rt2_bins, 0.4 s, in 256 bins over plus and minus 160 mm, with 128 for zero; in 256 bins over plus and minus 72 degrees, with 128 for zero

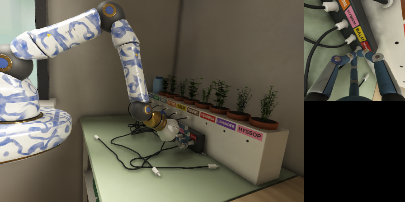R 647 -134 46, 83 6 -56, 33 -85 40, 4, tips 0 -3 147, 13 8 146, -10 5 147. Base. Camera 213 -677 321, 44 88 -17, 90 -43 8

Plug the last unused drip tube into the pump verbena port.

0 128 129 128 128 128 128 247 128 112 131 127 127 128 121 133 131 128 128 128
